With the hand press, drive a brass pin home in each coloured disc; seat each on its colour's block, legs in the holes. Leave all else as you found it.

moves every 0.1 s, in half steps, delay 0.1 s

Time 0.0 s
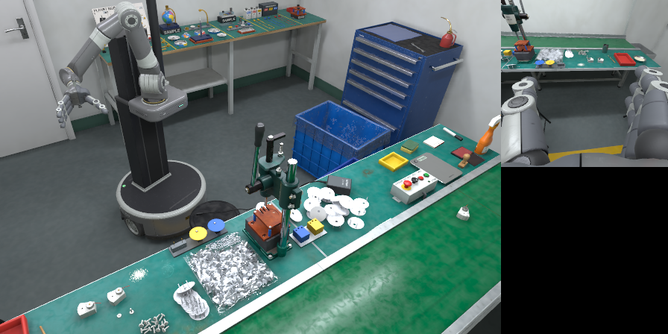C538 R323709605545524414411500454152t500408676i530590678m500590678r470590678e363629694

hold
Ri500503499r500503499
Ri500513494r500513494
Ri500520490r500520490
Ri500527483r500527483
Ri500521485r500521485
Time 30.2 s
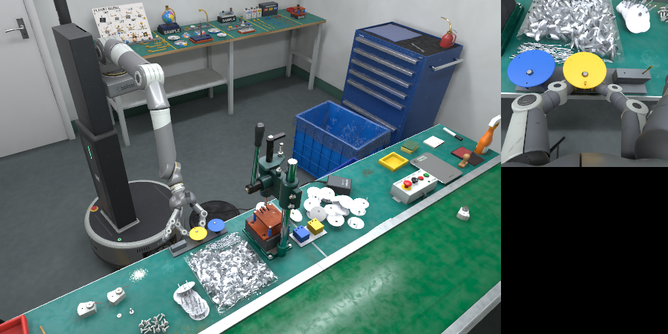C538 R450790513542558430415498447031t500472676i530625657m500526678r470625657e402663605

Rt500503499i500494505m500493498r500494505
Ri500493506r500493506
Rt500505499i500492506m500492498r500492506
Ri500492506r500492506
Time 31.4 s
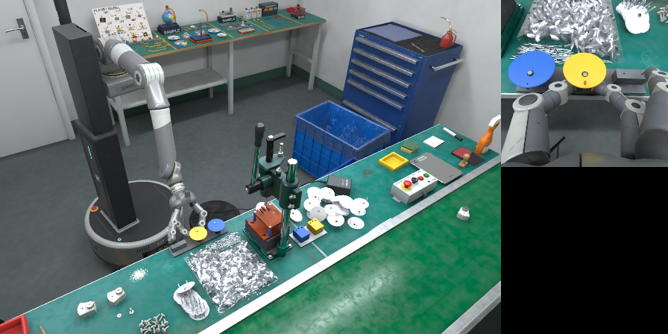C538 R450788513542558430415498447029t500472676i530602673m500525678r470601673e402661605

R500492500
R500494500
R499486502
R498476509
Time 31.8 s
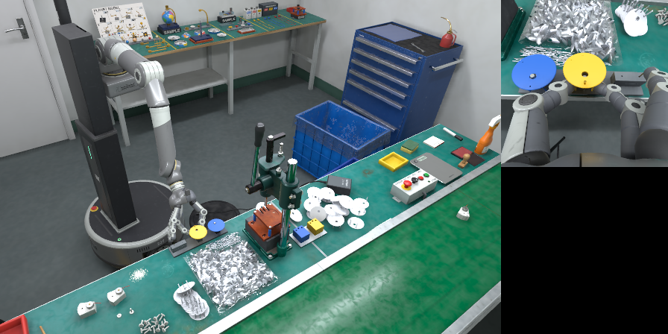C538 R450787513542558430415498447029t500472676i530601673m500525678r470601673e402659605

R495468525
R492464542
R494462550498496501500
R499466552498492501500
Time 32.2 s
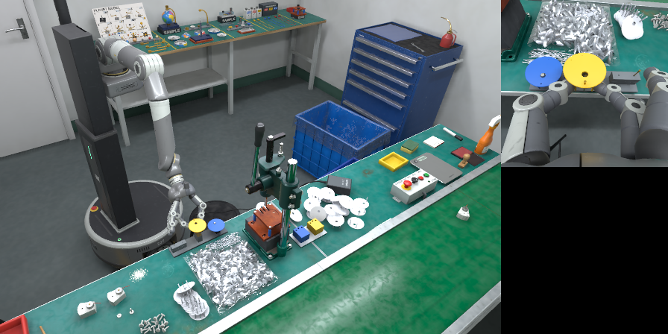C538 R449779520543558430416498446029t500472676i530601673m500525678r470601673e403648607

R509470552500486500500
R522472552502480499500
R533476555502472499500
R541478554499466498500e488478495
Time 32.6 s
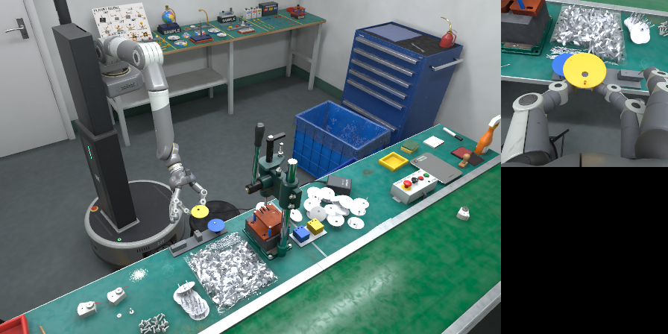C538 R452773532551558436423498436029t500472676i530601673m500525678r470601673e401640608

R545478553499464498500
R548480555500464500500
R546480555502462499500
R545480553502462499500
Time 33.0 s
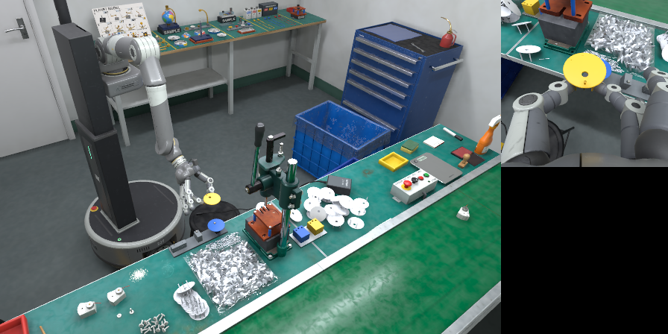C538 R463768545566557452443497418029t500472676i530601673m500525678r470601673e399635607

R545480553500464500500
R548478555500462500500
R548478555502462499500
R546480551502464499500e501494504
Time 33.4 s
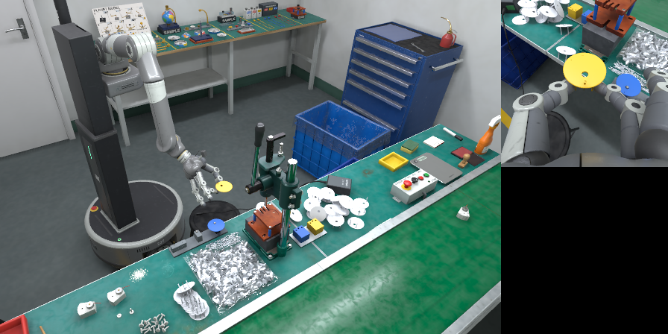C538 R474763557577557473468497405029t500472676i530601673m500525678r470601673e396632607

R546480551500464500500
R549478554500462500500
R548478555500462500500
R547478553500464500500
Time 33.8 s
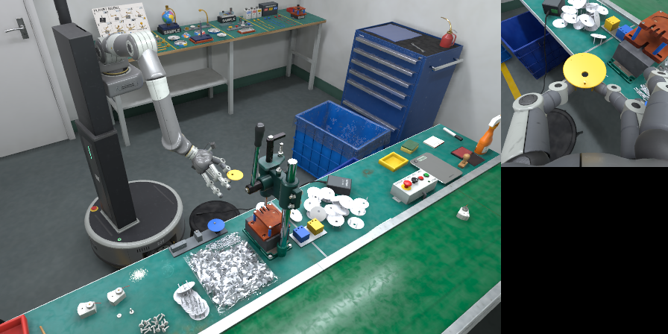C538 R485759569582558495496498400029t500472676i530601673m500525678r470601673e398631609

R547480553502466499500
R543482548502468499500
R531486535500476500500
R519490521500484500500
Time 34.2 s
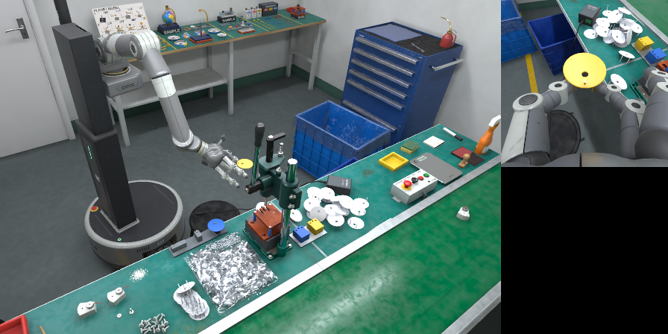C538 R495754581580557516521498402029t500472676i530601673m500525678r470601673e402633611

R509496510
hold
hold
hold
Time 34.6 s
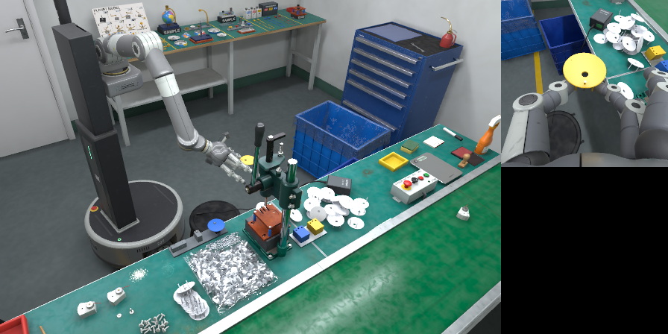C538 R496754583579558520525498403029t500472676i530601673m500525678r470601673e402633611

B500500504
B500500516
B500500533
R502498506 B500500549
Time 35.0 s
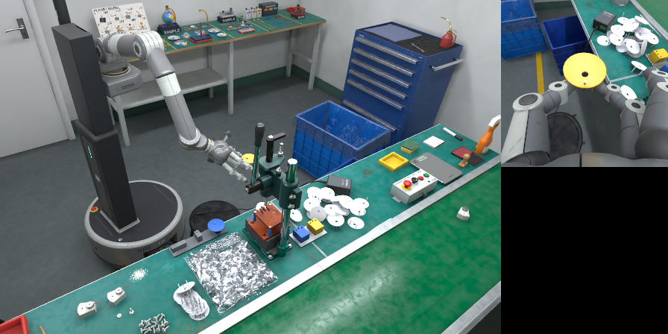C538 R500754591578557524530498405029t500472676i530601673m500525678r470601673e405633615

B500500559
R501500504500498500500 B500500565
B500500565
R500500500 B500500560
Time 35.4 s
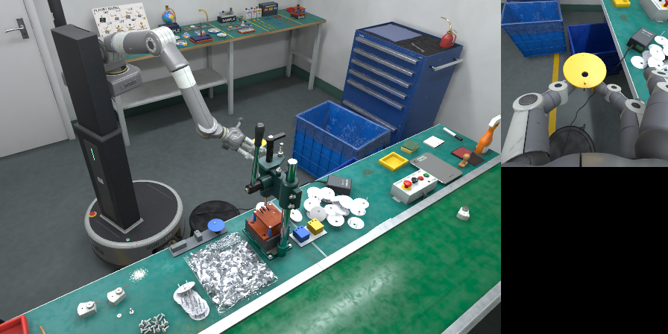C538 R513754627572557539549498413029t500472676i530601673m500525678r470601673e414634631

B500500550
R499498498 B500500538
R499500496 B500500521
R499500496500502500500
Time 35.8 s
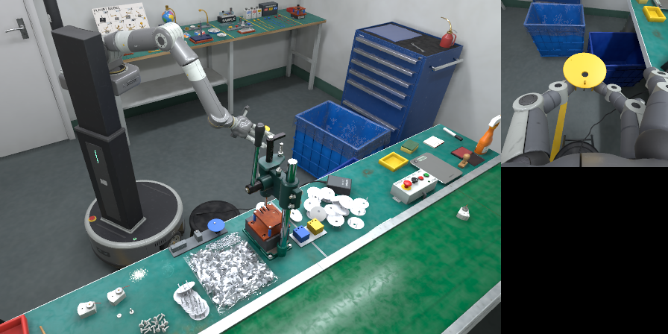C538 R517754649567557547559498419029t500472676i530601673m500525678r470601673e418634641

R498500494 B504500495
R499498498 B509500490
B515500485
B519500481
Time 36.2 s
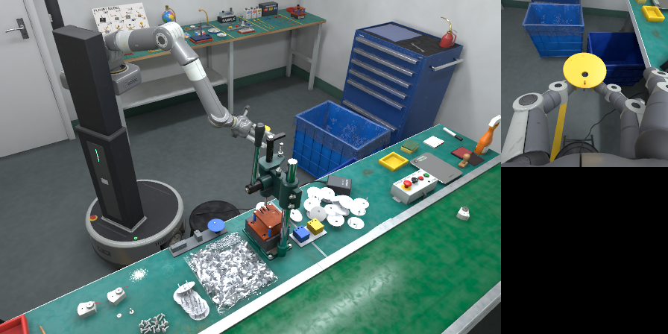C538 R517754647568557545556498417029t500472676i530601673m500525678r470601673e419633642

B524499475
R499500498 B528499471
B533499468
B537499464
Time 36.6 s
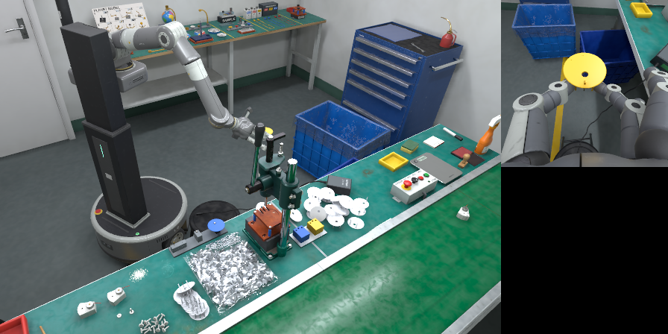C538 R521754641572557539549498413029t500472676i530601673m500525678r470601673e422633645

B542498459
B546498455
B549498452
R500500500 B552498449
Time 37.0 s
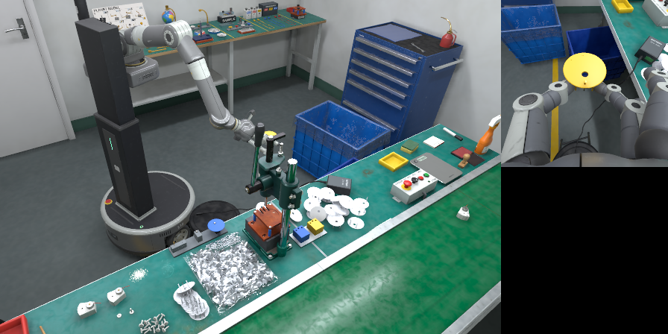C538 R525754632577557528536498407029t500472676i530601673m500525678r470601673e428633650

B556497445
B559497441
Rt500506498i500499501m500494499r500499501 B562496439
B564496437
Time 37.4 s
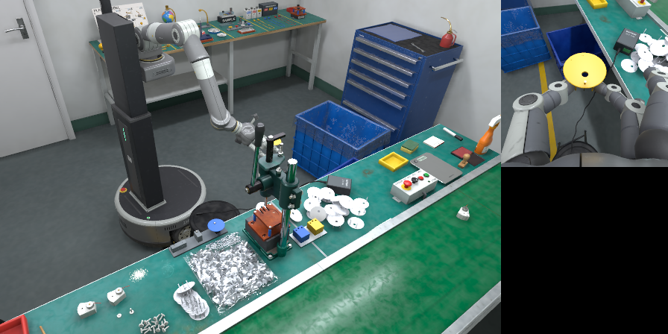C538 R529754619581557514518498402029t500472676i530601673m500525678r470601673e437633654

R499500498 B566496436
B568496434
B570495432
B571495430
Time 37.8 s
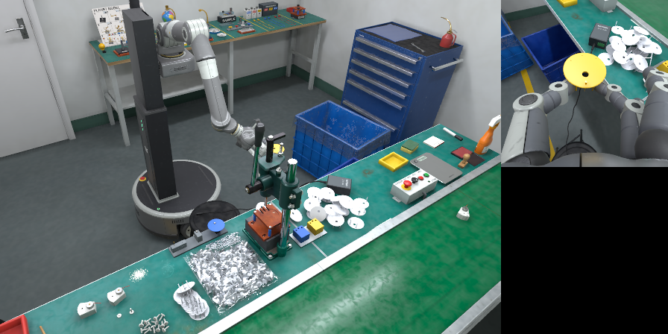C538 R530753604582557497497498400029t500473675i530600674m500526679r470600674e447634658

B572495431
B572495430
Rt500504499m500492498 B573495429
B573495429
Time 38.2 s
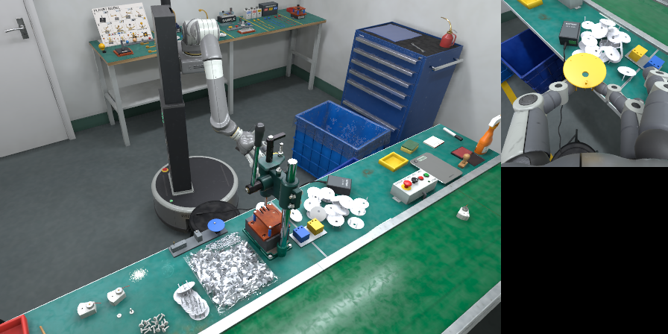C538 R528753588579557479475498403029t500473675i530600674m500526679r470600674e459634659

B572495430
B571495431
B570495432
B568495433
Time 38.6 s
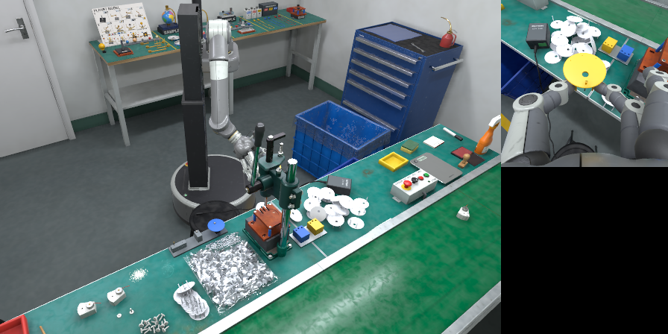C538 R523754574572557462454498411029t500473676i530600674m500526678r470600674e471634658

B566495435
B564495438
B563495441
B560496444
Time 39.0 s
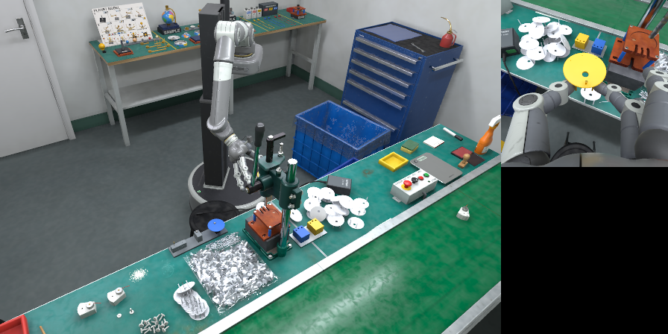C538 R514754561563557448437498422029t500473676i530600674m500526678r470600674e481634654

B556496448
B553497451
B550497455
B546497458
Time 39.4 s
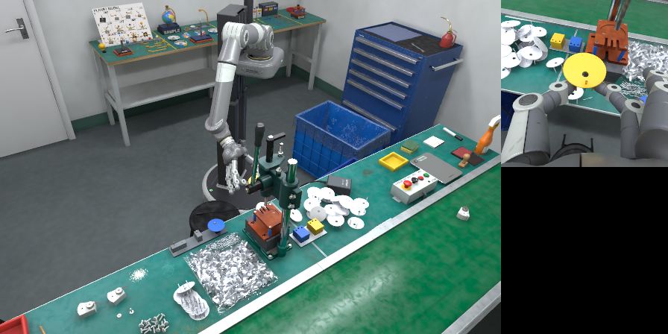C538 R506754552553557438425498434029t500473676i530600674m500526678r470600674e489634649

R500500500 B542498462
B537498469
B533498472
B529499477
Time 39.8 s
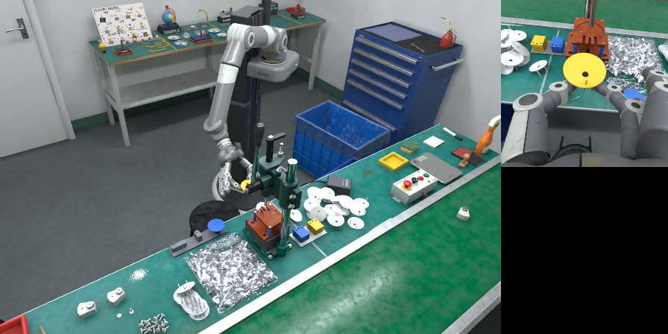C538 R499754547545557432417498444029t500473676i530600674m500526678r470600674e494634645

B524499483
R504498501 B520499486
B515499489
B510500494
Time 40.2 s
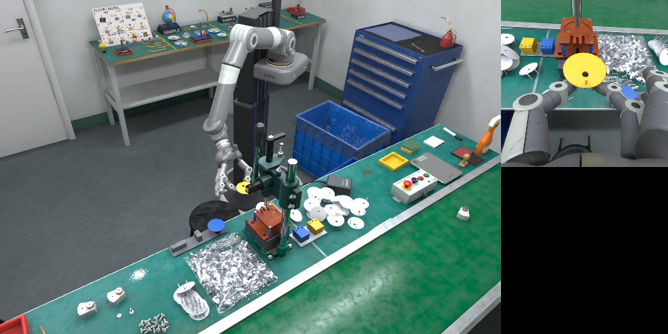C538 R497753544541557429414498448029t500473676i530600674m500526678r470600674e497633643

R500500500 B505500497
hold
hold
hold
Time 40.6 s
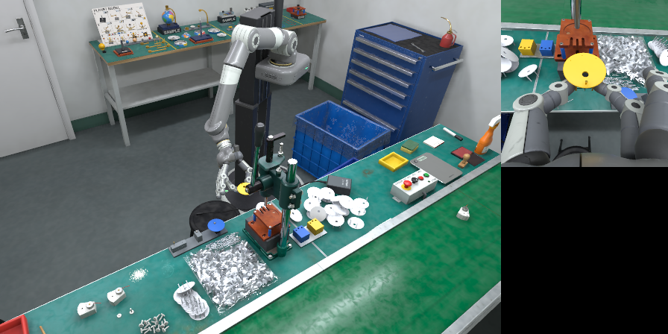C538 R498754543541557429414498449029t500473676i530600674m500526678r470600674e498633642

hold
hold
hold
hold
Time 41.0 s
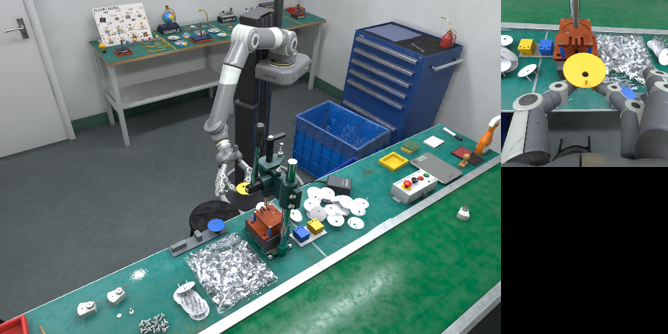C538 R497754544541557429414498449029t500473676i530600674m500526678r470600674e498633642

hold
R507502494
R515506487
R526512476498500499500
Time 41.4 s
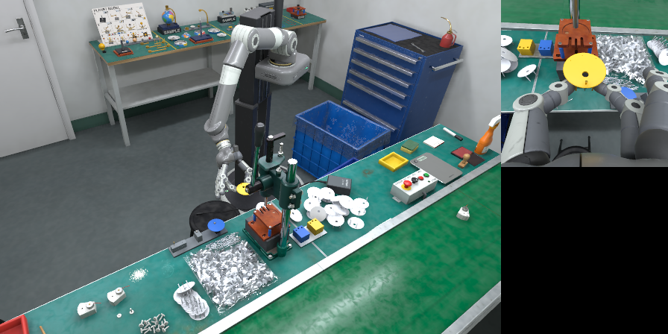C538 R498754542541557429414498449029t500473676i530600674m500526678r470600674e499634641

R538516466496500499500
R546522459496502499500
R551522454496502499500
R547518455
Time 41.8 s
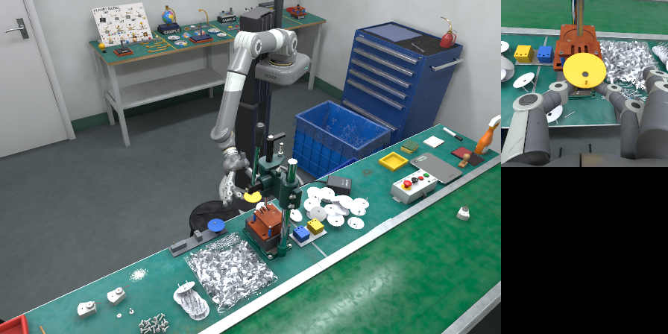C538 R508759533541555427414498449029t500473676i530600674m500526678r470600674e502641637

R538514459496500501500
R530510466
R521506473
R515506481
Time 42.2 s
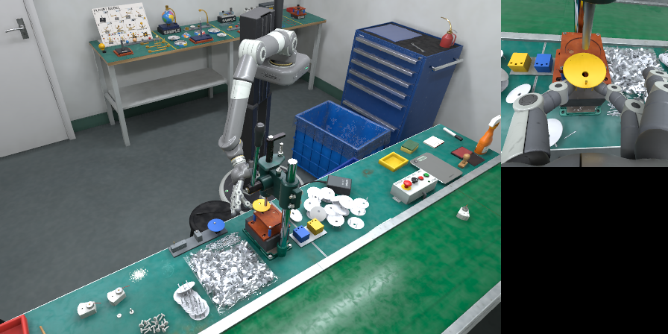C538 R515761525541554427414496449029t500473676i530600674m500526678r470600674e507646634

R509508489m500491497
R505506494
R502504499t500503499m500494498
R502502499t500501500m500498500
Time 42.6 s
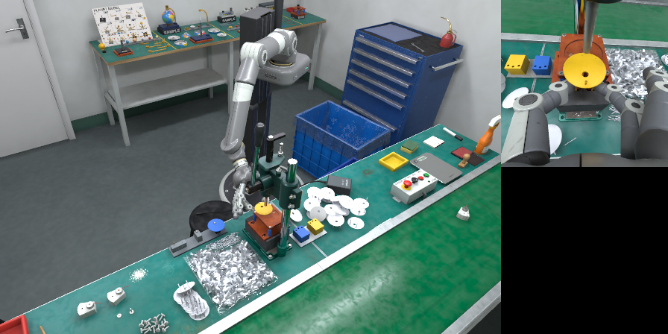C538 R516763523541554426414496449029t500473676i530600674m500525678r470600674e507648633

Rt500499500m500501500
Rt500498500m500502500
Rt500496500m500503500
Rt500494500m500504500
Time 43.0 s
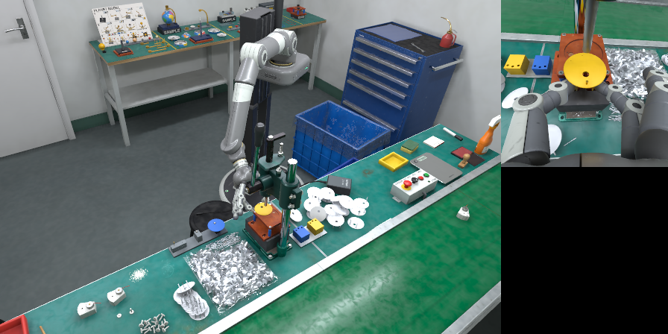C538 R516763523541554426414496449033t500473675i530600674m500529679r470600674e507649633

Rt500491501i500512493m500505500r500512493
Rt500490501i500516490m500503499r500516490
Rt500489501i500516489r500516489
Rt500489501i500513490r500513490
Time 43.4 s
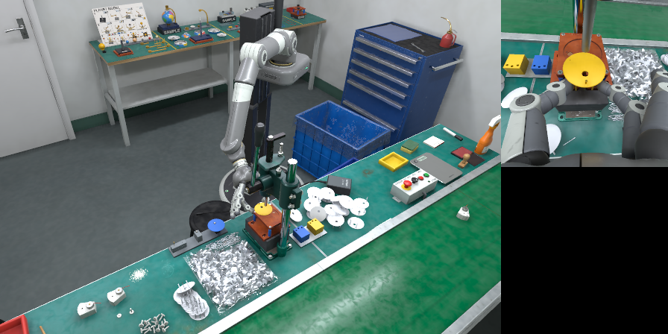C538 R515763523541554426414496450040t500469675i530615665m500532678r470615665e507649633

Ri500509493r500509493
Rt500490502i500506495r500506495
Rt500490502
Rt500489502
Ri500501499r500501499
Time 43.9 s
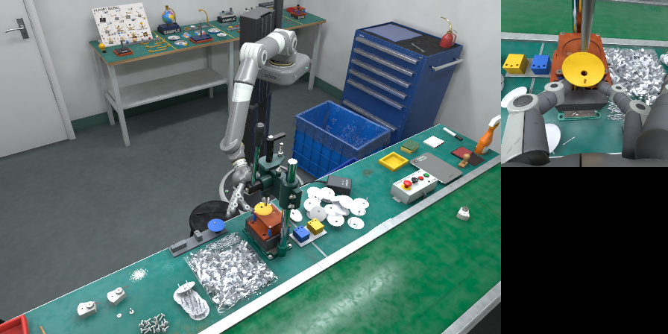C538 R515763523541554426414496450042t500467675i530624657m500533678r470624657e507649633

Rt500489502
R504498507t500488502
R498498515499500498500t500488503
R494494521502506499500
R486488523502514499500t500498501
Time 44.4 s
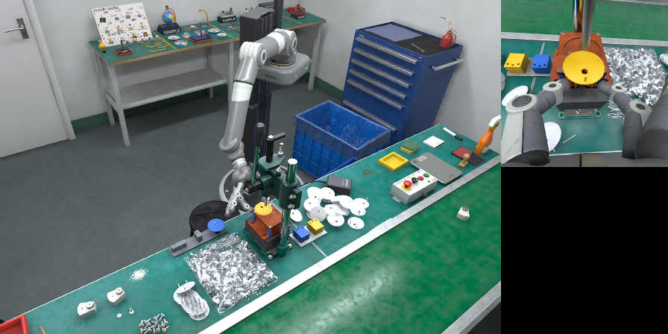C538 R515762525541554426414497450051t500458677i530625657m500533678r470625657e506646634

R487478519502522499500t500507499
R492472515504530501500t500508498
R498472509504534501500t500507499
R500478506504534501500
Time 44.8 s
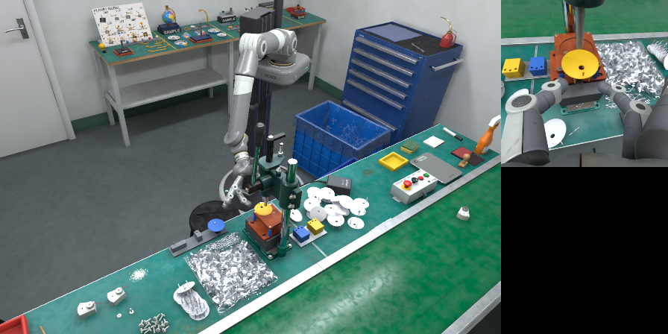C538 R512757529526555421405498467047t500462676i530625657m500533678r470625657e509635636

R499484504502536501500
R502488499499536502500
R505494494497534505500
R506498492497536505500
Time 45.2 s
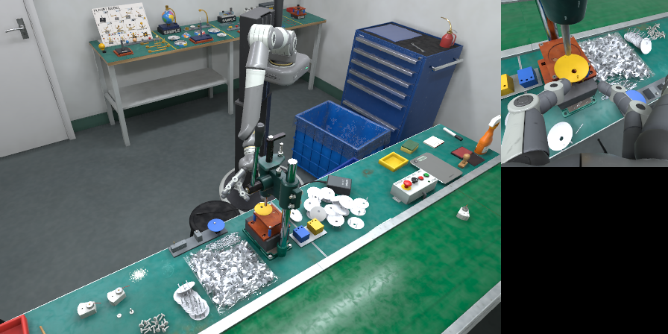C538 R512754529504556417400497494044t500465676i530625657m500533678r470625657e522629633

R505496490495536506500
R505496490495536506500
R505498490495536506500
R507498489495536506500
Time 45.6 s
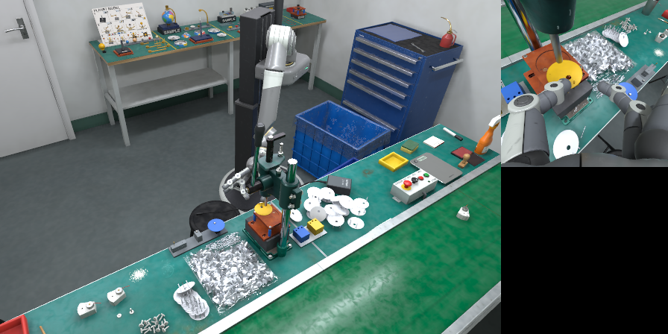C538 R512754528480554418402494520044t500465676i530625657m500533678r470625657e541630630

R507498489495536504500
R505496490495532504500
R504496493495524506500
R505498494497516503500e554522500
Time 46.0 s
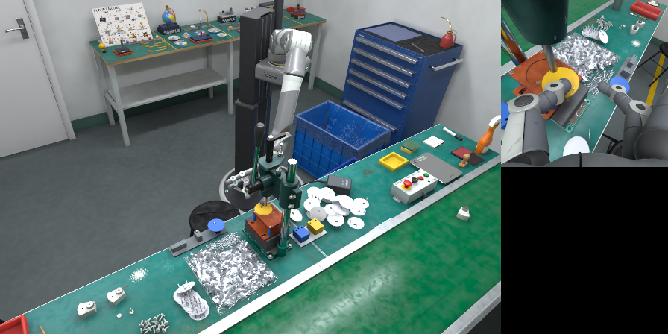C538 R513753526460551424410493543044t500465676i530625657m500533678r470625657e558635628

hold
hold
hold
hold
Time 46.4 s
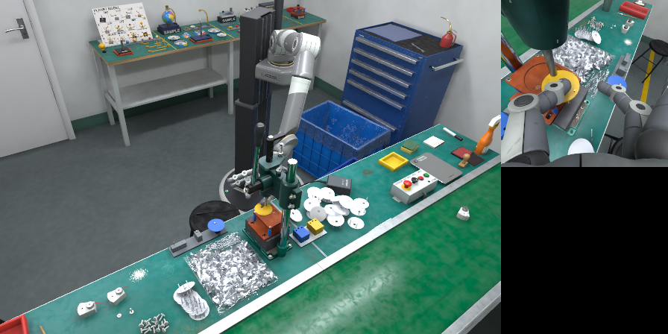C538 R513753526456550425412493548044t500465676i530625657m500533678r470625657e562636629

R498504501501502502500
R495508504
R496508501
R498504501
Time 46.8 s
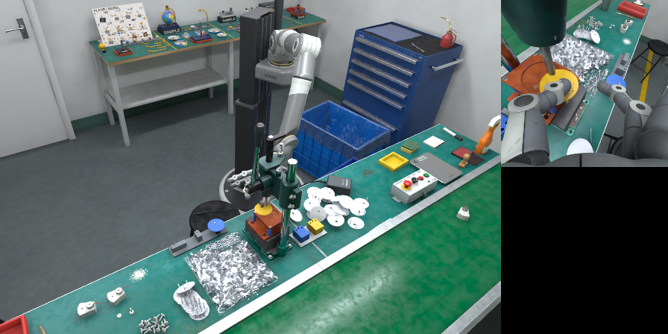C538 R512754526454550426413492548044t500465676i530625657m500533678r470625657e562637628

R500502500
hold
R503500497
R505500494
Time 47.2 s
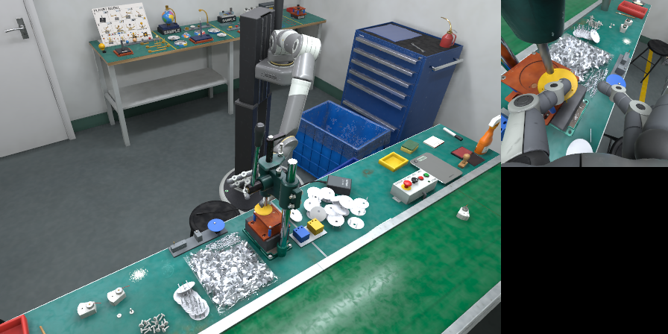C538 R512755526454550426413492548044t500465676i530625657m500533678r470625657e562638628

R507500489
R511502486
R512502486
R514500483
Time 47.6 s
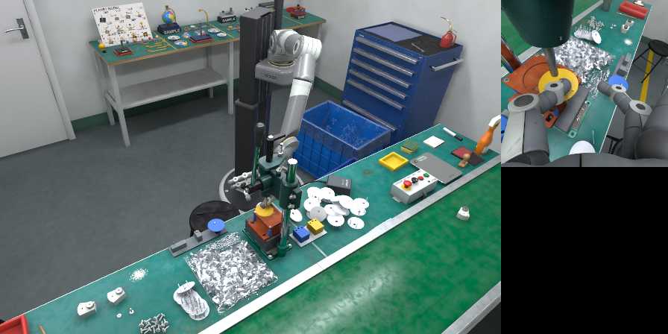C538 R514755523454549426413492548044t500466676i530625657m500533678r470625657e564640628

R513500481
R513500481
R514502483
R512500486
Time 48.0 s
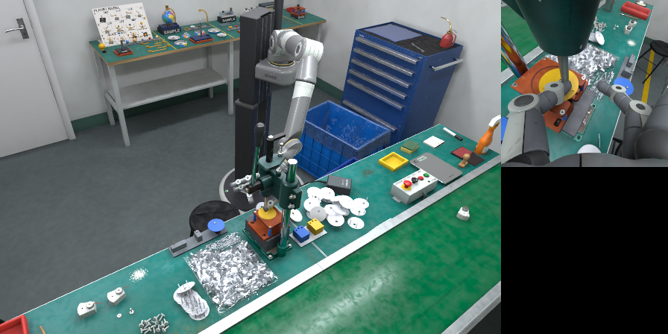C538 R517755519454550426413492548043t500466676i530625657m500533678r470625657e566642628

R509500489
R504500493t500499499
R498500494
R497500497t500499500
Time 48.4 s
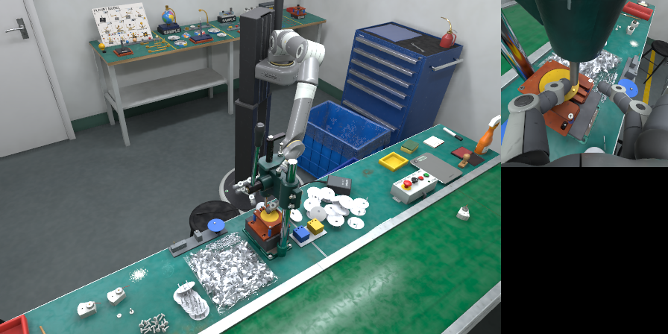C538 R519755517455550426413492548044t500466676i530625657m500533678r470625657e567644628

R495500497
R495500497
R498500501
R501500502
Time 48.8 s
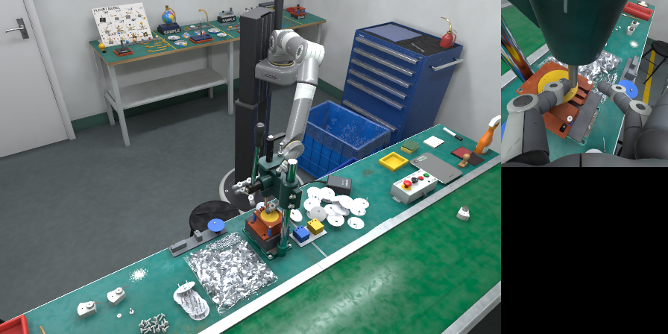C538 R518755517455550426413492548044t500465676i530625657m500533678r470625657e566644627

R502500501
R503500503t500501500
R503496503
R503490503
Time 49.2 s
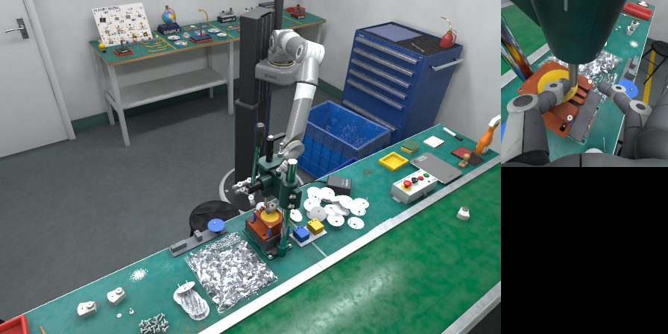C538 R518755517455550426413492548044t500465676i530625657m500533678r470625657e567643628

R507488508
R510490514
R511492516
R508496514
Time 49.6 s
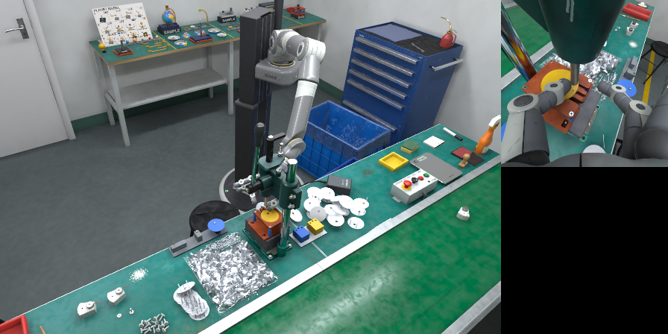C538 R520753519455550426413492548044t500465676i530625657m500533678r470625657e568640629

R506496507
hold
hold
hold
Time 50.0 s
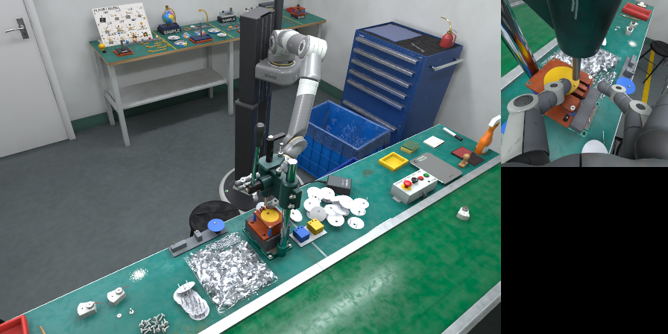C538 R521752520454550426413492548044t500465676i530625657m500533678r470625657e569639629

R493494511498496499500t500505500m500495500
R483488522497494497500
R470476538494492495500t500505500
R462464549492488494500t500505500m500496500
